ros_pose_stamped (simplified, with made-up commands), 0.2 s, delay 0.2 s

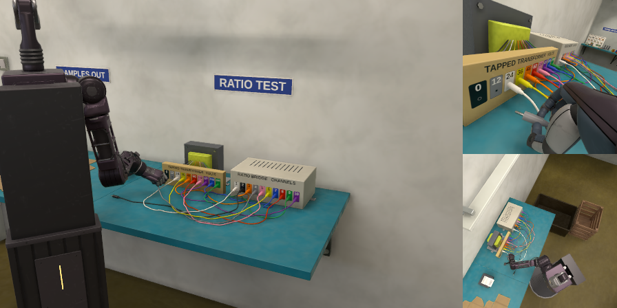R 329 -453 41, 33 -36 -87, -58 -81 12, 2, tips 15 28 90, 16 47 91, 6 38 53, -9 36 47, -18 35 43. Base. Camera -1385 -18 724, 87 -40 -30, -42 -91 0
pose: {position: {x: 0.3286, y: -0.4527, z: 0.0413}, orientation: {x: 0.926, y: -0.283, z: 0.215, w: 0.129}}
gripper: {position: 0.0024}
thumb: {thumb_x: 0.0151, thumb_y: 0.0275, thumb_z: 0.0902}
index: {index_x: 0.0155, index_y: 0.0470, index_z: 0.0913}
middle: {middle_x: 0.0058, middle_y: 0.0381, middle_z: 0.0530}
ring: {ring_x: -0.0087, ring_y: 0.0360, ring_z: 0.0471}
little: {little_x: -0.0183, little_y: 0.0346, little_z: 0.0429}
base: {forward: 0.0000, left: 0.0000, turn_left: 0.000}

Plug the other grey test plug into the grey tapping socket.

pose: {position: {x: 0.3530, y: -0.4852, z: 0.0373}, orientation: {x: 0.890, y: -0.371, z: 0.176, w: 0.200}}
gripper: {position: 0.0000}
thumb: {thumb_x: 0.0160, thumb_y: 0.0359, thumb_z: 0.0862}
index: {index_x: 0.0169, index_y: 0.0398, index_z: 0.0870}
middle: {middle_x: 0.0058, middle_y: 0.0377, middle_z: 0.0533}
ring: {ring_x: -0.0089, ring_y: 0.0355, ring_z: 0.0476}
little: {little_x: -0.0181, little_y: 0.0346, little_z: 0.0428}
